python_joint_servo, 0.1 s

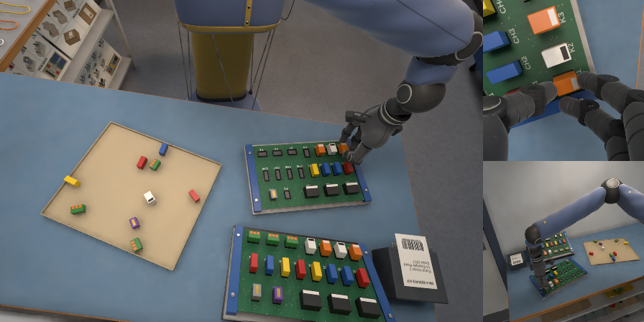R joints 112 -10 -112 82 -68 30 25, 686 291 56, -9 -2 -100, -92 38 8, 11, tips 0 -19 175, 15 25 179, -15 6 172. Torso joints 594. Camera 986 -111 657, -42 13 -90, 12 99 9
arm.servo_j([1.955, -0.174, -1.951, 1.437, -1.188, 0.519, 0.439])
arm.gripper.move(0.011)
arm.move_thumb(0.000, -0.019, 0.175)
arm.move_index(0.015, 0.025, 0.179)
arm.move_middle(-0.015, 0.006, 0.172)
torso.move(0.594)

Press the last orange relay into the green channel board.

arm.servo_j([1.955, -0.175, -1.948, 1.442, -1.189, 0.516, 0.445])
arm.gripper.move(0.015)
arm.move_thumb(0.000, -0.021, 0.174)
arm.move_index(0.015, 0.028, 0.178)
arm.move_middle(-0.015, 0.009, 0.172)
